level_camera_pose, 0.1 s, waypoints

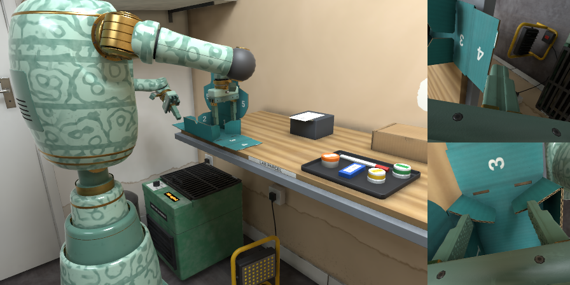R 26 305 1200, 1 100 -1, -82 0 -58, 72. L -189 356 1497, 43 64 -64, -36 77 53, 0. Base. Camera 396, -2 31 95, 100 5 0
R507576550501600499418500442072 L453589624543564436464577553000 B500500500

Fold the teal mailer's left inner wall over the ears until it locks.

R507578550501600498418500442072 L453589624542564436463577553000
